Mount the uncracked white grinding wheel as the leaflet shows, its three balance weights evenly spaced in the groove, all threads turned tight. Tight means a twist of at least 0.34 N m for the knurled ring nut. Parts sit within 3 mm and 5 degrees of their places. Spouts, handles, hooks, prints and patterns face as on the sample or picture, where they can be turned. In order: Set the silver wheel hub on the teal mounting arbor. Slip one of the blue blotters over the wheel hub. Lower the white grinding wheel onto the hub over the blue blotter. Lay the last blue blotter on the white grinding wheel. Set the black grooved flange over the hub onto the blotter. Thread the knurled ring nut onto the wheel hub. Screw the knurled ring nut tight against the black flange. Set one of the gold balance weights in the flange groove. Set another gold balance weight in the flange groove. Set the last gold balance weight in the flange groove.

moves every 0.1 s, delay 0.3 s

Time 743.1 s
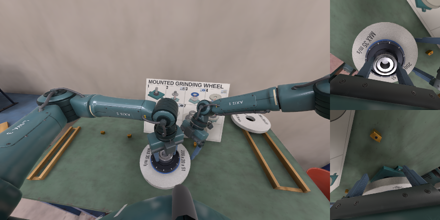C538 R518617325462588471560500420096e587529298 L499603308500600500593500538058e424549318

L500500500500535500500
L500500500500547500500
L500500500500555501500
L500500500500557501500
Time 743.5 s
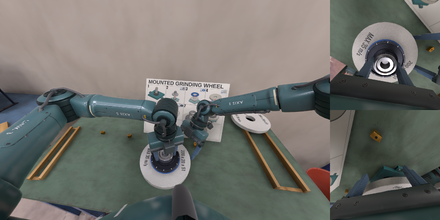C538 R518617325462588471560500420096e587529298 L499603308500600500597500525058e424549318

L501500500500558501500
L501500500500558501500
L501500500500557501500
L501500500500558501500e502492501
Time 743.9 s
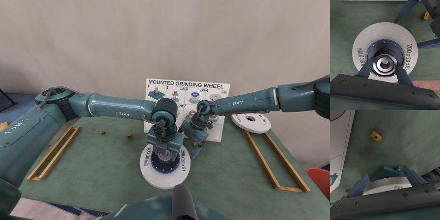C538 R518617325462588471560500420096e587529298 L499603308500600500589500454058e424548318

L501500500501558501500
L502500499501558501500
L502500499501557501500
L502500499500557501500
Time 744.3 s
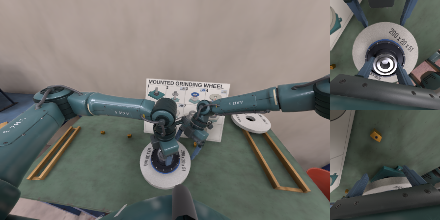C538 R518617325462588471560500420096e587529298 L498603308500600500525500403058e424546318

L502500498500558500500
L502500498500558500500
L501500498500559501500
L501500498499558501500
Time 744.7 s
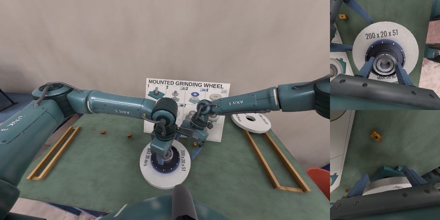C538 R518616325462588471560500420096e587528298 L498602309499600500446500416058e424545318

L501500497499558501500
L501500497499558502500
L500500497500558502500e502493501
L500500497500558502500
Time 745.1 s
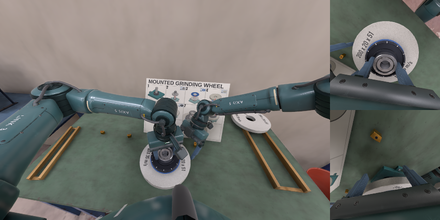C538 R518616325462588471560500420096e587528298 L499603309500600501402501483058e424544318

L500500497500552502500
L499500498500541502500
L499500498500526502500
L499500498501512502500
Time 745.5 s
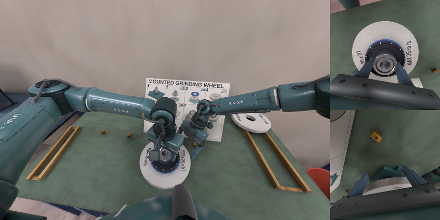C538 R518616324462588471560500420096e587528298 L499602309501600500421501561058e424542318

hold
hold
L500500500500500500500
hold
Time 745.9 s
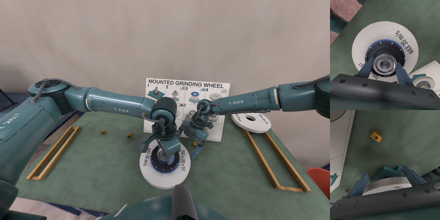C538 R518616324461588471560500420096e587528298 L499602308501600500452501588058e424542318

hold
hold
L500500499500500500510
L500500499500500500507
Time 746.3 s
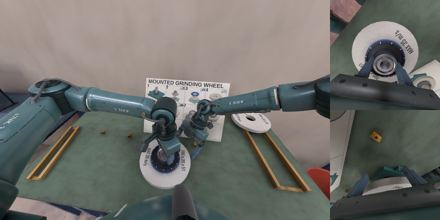C538 R518616325462588471560500420096e587528298 L499602309501600499452501588058e424542318

L500500500
hold
L500500500501498500500
L499500500501488501500
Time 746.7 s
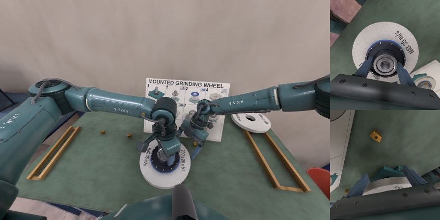C538 R518616325462588471560500420096e587528298 L499602308501600499453501588065e424542318

L499500499500475501500
L500500499500460501500
L500500499500450500500
L500500500500445499500
L500500500500443499500
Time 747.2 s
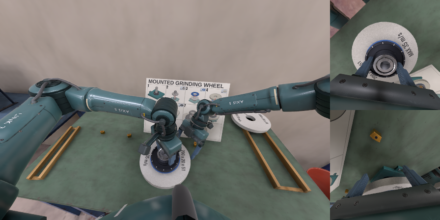C538 R518616325462588471560500420096e587528298 L499602308500600500438500578065e424542318

L500500500500442500500e500498501
L500500500500443500500
L500500500501443499500
L500500500501442499500
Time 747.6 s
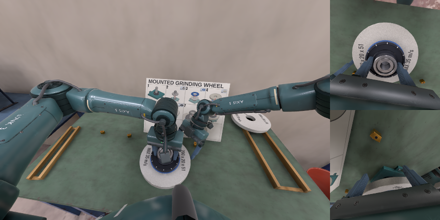C538 R518616325462588471560500420096e587528298 L499602308500600500401500514065e424543318

L500500500500442499500
L500500500500442499500
L500500500500442499500
L500500500500442500500
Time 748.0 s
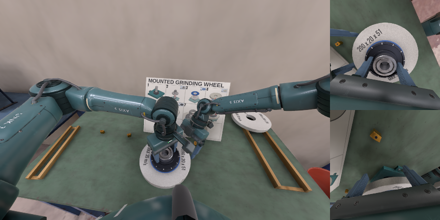C538 R518615325462588471560500420096e588528298 L499601308500600501423500436065e424542318

L500500500500442500500
L500500500500443499500e500499499
L500500500501443499500
L500500500501442499500
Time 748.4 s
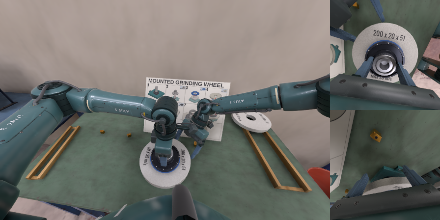C538 R518615325462588471560500420096e588528298 L499601308500600500495500400065e424544318

L500502499500442500500
L500500500500442499500
L500500500500443499500e501501500
L499500500500444500500
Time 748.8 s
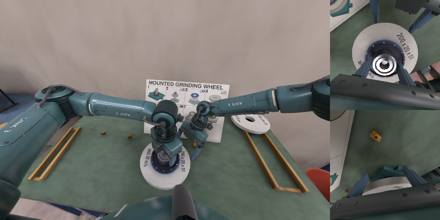C538 R518618325461588471560500420096e587529298 L499604308500600500570500429065e424547318

L500499500500452500500
L500499500500463500500
L500500500500479500500
hold
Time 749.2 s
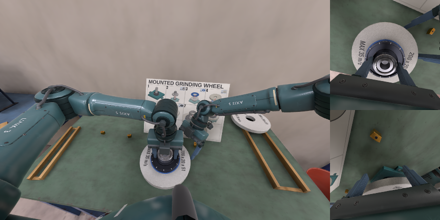C538 R518617325462588471560500420096e587529298 L499603308500600500600500503065e424547318

hold
L500500500500500500483
hold
hold
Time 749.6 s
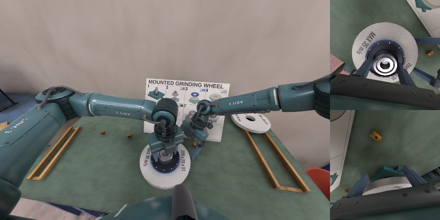C538 R518617325461588471560500420096e587528298 L499603308499600500593500538065e424548318

hold
L500500500500502500500
L500500500500511500500
L500500500500523500500
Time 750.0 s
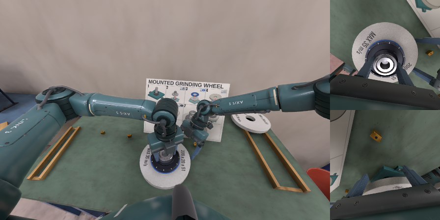C538 R518617325461588471560500420096e587529298 L499603308499600500593500538059e424548318

L500501500500537500500
L500501500500548500500
L500501500500554501500
L500501500500554501500
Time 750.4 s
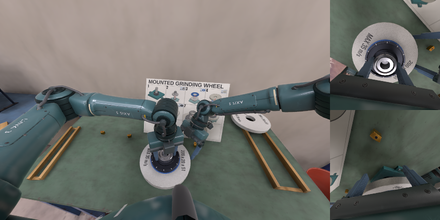C538 R518617325462588471560500420096e587529298 L499603308500600500597500523058e424547318

L501501500500554501500
L501501500500554501500
R499500499 L501501500500555502500
R496500497 L501501500500554502500
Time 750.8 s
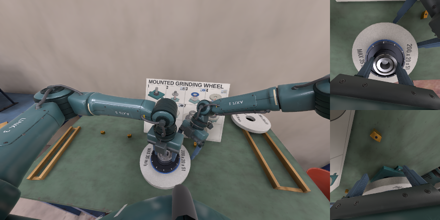C538 R518617325462588471560500420096e587529298 L499603308500600500588500452058e424547318

R494500496 L501501499501554501500
R493500495 L501501499501554501500
R493500496 L501502499501555501500
R494499496 L501502499501555501500
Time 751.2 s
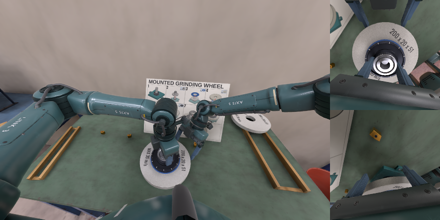C538 R517617324462588471560500420096e587528298 L499603308500600500529500404058e424546318

R494499495 L502502499500555500500
R493499494 L502502499500555500500
L502502498500555500500e501494501
L501502498500554501500
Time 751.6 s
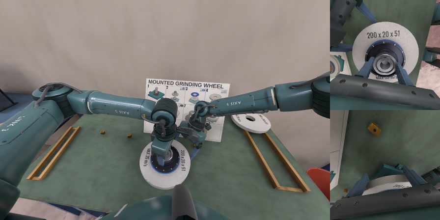C538 R515617323462588472560500420096e586528298 L498603308499600500454500411058e424545318

L501502498500555501500
L501502498499555501500
L501502498499554501500
L501502498500553502500
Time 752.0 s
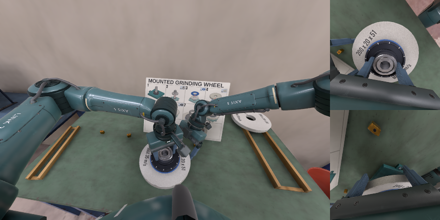C538 R515615323462588472560500420096e586526298 L498601308500600501405500470058e424541318

L500502498500548502500
L500502498500542502500
L500502498500533502500
L500502498500525501500
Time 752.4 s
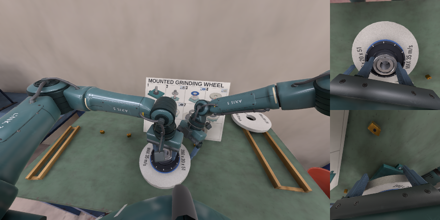C538 R515615323462588472560500420096e586526298 L498602308501600500411501546058e423541318

L500502498500517501500
L500502498501512501500
hold
hold
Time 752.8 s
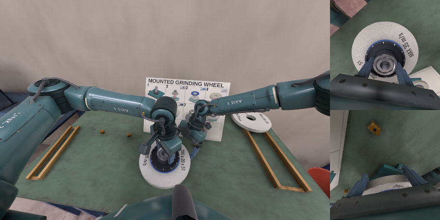C538 R515616323462588472560500420096e586526298 L498602308500600500443500582058e423541318

L500502498501502501510
hold
L500502499
hold
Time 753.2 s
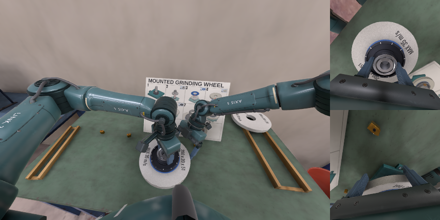C538 R515616323462588472560500420096e586526298 L498602308500600500451500587058e423541318

R494499495 L499501499
R499498498 L499495499
R505495503 L499486499500498500500
R513485509 L494478503500491500500
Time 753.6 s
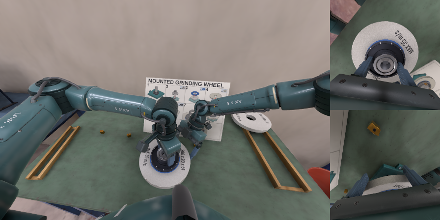C538 R515616323462588472560500420096e586526298 L499602308500600500452500588068e424541318

R519477514501498501500 L487476507500482500500
R519478514508485502500 L477487513500469499500
R515485511516470503500 L468500517500459499500e466496488
R512493509521460503500e503495498 L463508520500454500500
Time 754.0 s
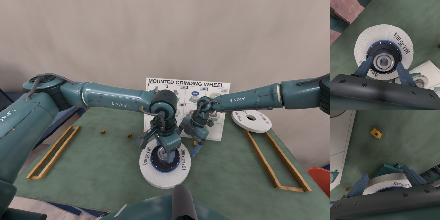C538 R518611325462588471560500420096e587526298 L497596309499600500445500584068e423539318

R511501508522456503500e501497500 L463509520500452500468
R510505507520454502500 L464509520501452500500
R510507507519453501460 L463510520500451500500
R509506507517453500460 L463509520500452500500
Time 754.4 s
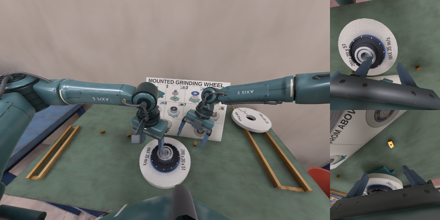C538 R524606330470592477588518456096e591524295 L484596316500600500408500539068e411537313

R510506507516452499460 L463509520500451500500
R510506507514451498460 L463509520501451500500
R510506508513452496463 L463509520501452500500
R509507507511454495500e496499502 L463509520501452500500
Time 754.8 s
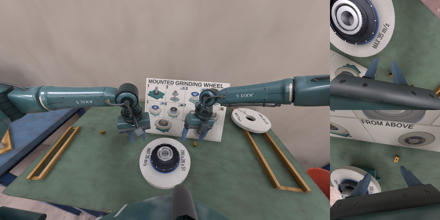C538 R528609333482597486594522526078e591525295 L469600325500600500405500470036e398539306

R508507506509456495500e495498502 L463509520500452500500
R507507505506464495500 L463509519500452500500
R506509504504473496500 L463509520501452500500
R503509503502484498500 L463508520501451500500
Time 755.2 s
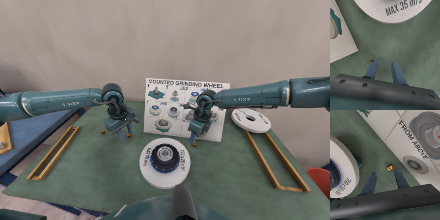C538 R532612336494600495556507583042e591526296 L454604333500600500447500415036e388542299

R501507501 L464508519501452500500e491499490
L464509519501452500500
L463508520501452500500
L463509520500452500500
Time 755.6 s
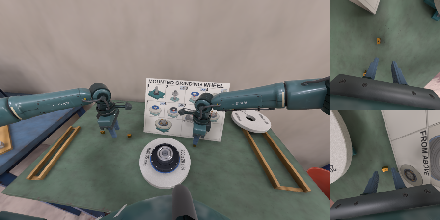C538 R534615337500600499525501597036e589527297 L439607342500600500514500401036e383543293

L464509520501453500500
L466508518501455500500
L469507516501459500500
L475506513501467500500
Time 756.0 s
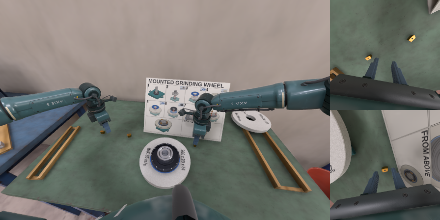C538 R534616337500600499525501597036e589527297 L423611350500600500575500434036e380544290

L482505510501475500500
L489503507500484501500
L494501504500492501500
L498500501500497500500
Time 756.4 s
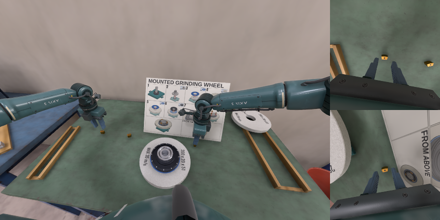C538 R534615337500600499525501597036e589527297 L411613357500600500598500482036e380545289

L499500500
hold
hold
hold
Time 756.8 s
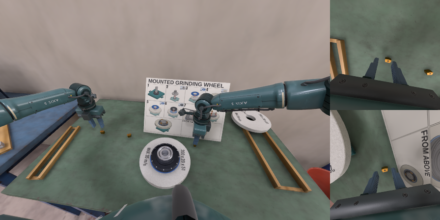C538 R534615337500600499525501597036e589527297 L409614358500600500600500494036e380546290

hold
R500507500501499500494
R501513499
R501518498500499499500
R501518499500499499500
R500514499500499500500
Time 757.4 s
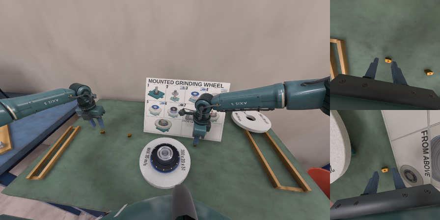C538 R534616337500600500525500597032e589528297 L409614358500600500600500493036e380546290

R500508499500499500485
hold
R500501500
hold
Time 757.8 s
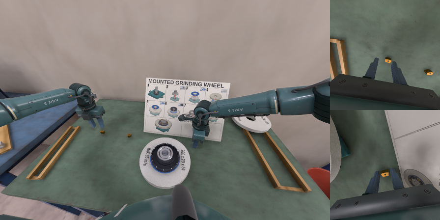C538 R535623337500600500524500597030e588531298 L409614358500600500600500493036e380546290

R500500500
R500494500500500500490
R499486500
R492475497501502500500
R483469493500505500500e494479499
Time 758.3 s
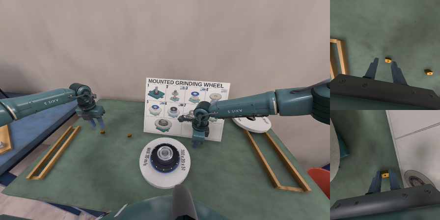C538 R535624337501600500523500597021e588532298 L409614358500600500600500493036e380546290

R472464488500508500500e487476501
R463462484500510500500e481475502
R456463481500512500500e476476502
R453465480500513500500e471478503
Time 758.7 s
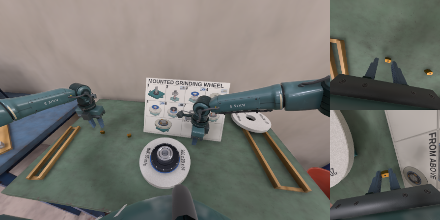C538 R531615335500600501526499596021e588526297 L409614358500600500600500493036e380546290

R449474479500513500500e465482504
R447483478500512501500e460487505
R448492479500512501500e458493505
R453498481500510501500e461497504
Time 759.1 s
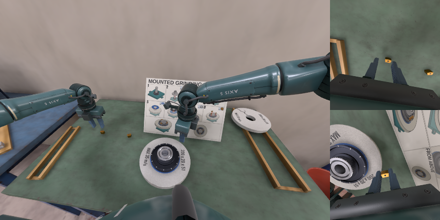C538 R514600328501600501542499591021e578516298 L409614358500600500600500493036e380546290

R466505485500507500500
R479509491500505500500
R491509496
R498506499
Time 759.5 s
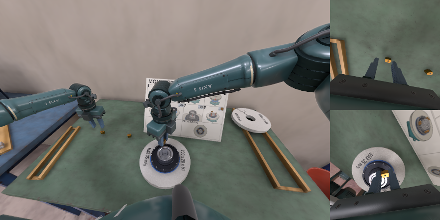C538 R493596319500600500556499583021e561513300 L409614358500600500600500493036e381546290

hold
hold
hold
hold
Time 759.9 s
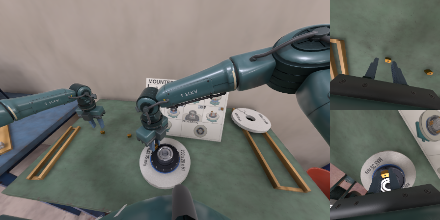C538 R487599316501600500560499580021e555514301 L409615358500600500600500493036e381546290

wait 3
R501503501
R502506500500501500500
R502508500
R501507500
R500506500
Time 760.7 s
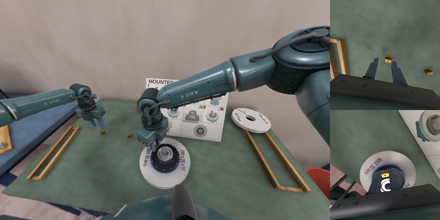C538 R488600316500600500560499580021e556514301 L409615358500600500600500493036e381546290

hold
R500502500
hold
hold
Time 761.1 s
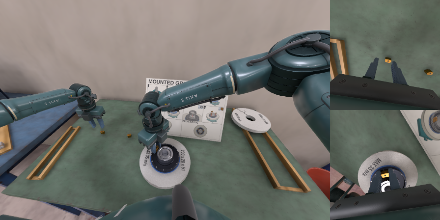C538 R488603316500600500561500579021e556516302 L409615358500600500600500493036e380546290

R500500500499500499510
R500500500499500499506
R499500500500500500500
hold
R500496500500500500504
R501489500
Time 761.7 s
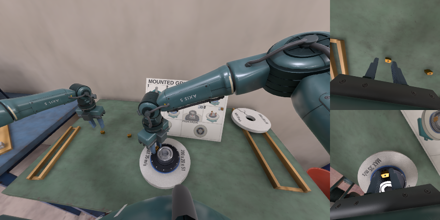C538 R488603316501600499561500579027e555516302 L409615358500600500600500493036e381546290

R506480501
R517474501
R533475503
R548481503
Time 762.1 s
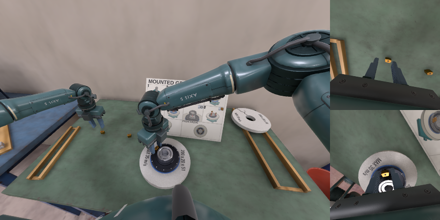C538 R488601316501600500561500579031e556515302 L409615358500600500600500493036e381546290

R557487504500500500500
R561489504e554491480
R561488505e552493476
R560488504e550497474
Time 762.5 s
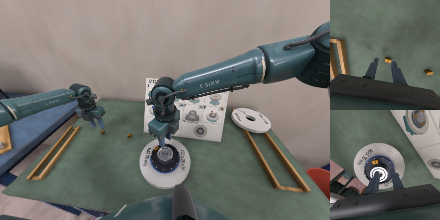C538 R501591317501600500561500579031e569510298 L409615358500600500600500493036e381546290

R559489504e546501473
R556490504e541503472
R547491503e532504475
R535493503e523503481
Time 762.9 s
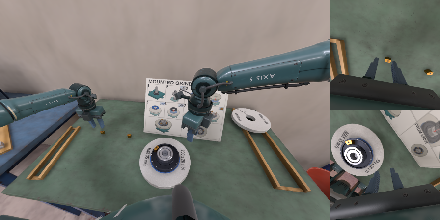C538 R526586319500600500561500579031e591507288 L409615358500600500600500493036e381546290

R522495502
R512498501
R505499501
hold
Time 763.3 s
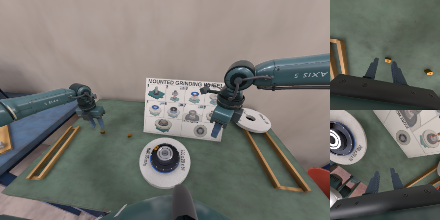C538 R546582321501600500561499579031e605509278 L409614358500600500600500493036e380546290

R500500500
hold
hold
L502507499500500500494
